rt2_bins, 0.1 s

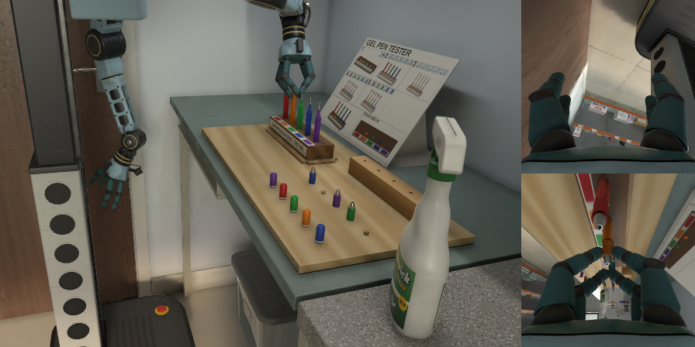R 490 -94 1061, -5 -42 -91, 100 -10 0, 9, tips 18 -13 130, 19 12 130, -19 6 130, -19 -5 130. L -20 284 642, -51 8 -86, 27 -93 -25, 112, tips 19 66 131, 19 -66 131, -19 -66 131, -19 66 131. Base. Camera 15 -1149 1323, 32 86 -40, 94 -32 5

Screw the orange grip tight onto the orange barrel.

0 126 130 128 128 128 82 255 128 128 128 128 128 128 128 128 128 128 128 128 128 128 128 128 128 128 0 128 128 128 128 128 128 128 128 128 128 128 128 128 128 128
